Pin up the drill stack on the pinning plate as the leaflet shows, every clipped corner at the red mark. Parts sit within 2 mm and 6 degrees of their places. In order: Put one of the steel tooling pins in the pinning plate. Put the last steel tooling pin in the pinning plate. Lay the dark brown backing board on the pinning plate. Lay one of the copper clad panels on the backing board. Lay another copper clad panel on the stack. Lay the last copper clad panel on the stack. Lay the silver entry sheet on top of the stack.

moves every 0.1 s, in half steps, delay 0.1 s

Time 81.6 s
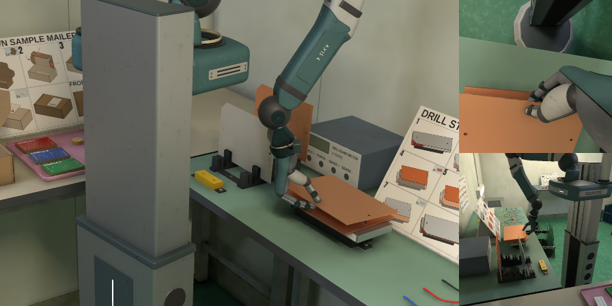C522 R554694650582557503443582505000t515540624i521555625m505556626e565560657

Ri500499500
hold
hold
R497500500
R496500501
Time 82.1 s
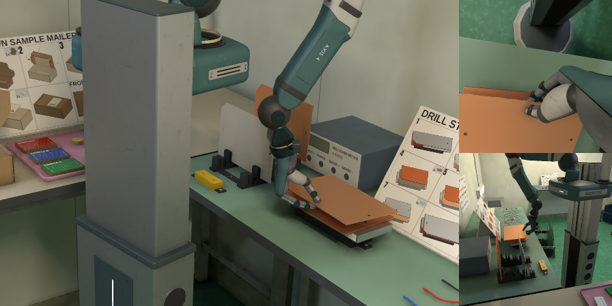C522 R554694651582557503443582505000t515540624i521555626m505556626e565560658

R496500501t500502500
R496500501
R496500501
R496500501
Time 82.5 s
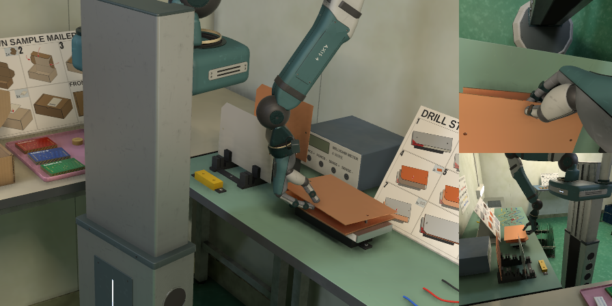C522 R553694651582557503443582505000t515540624i521555626m505556626e565560658

hold
hold
R499500499
R497500497
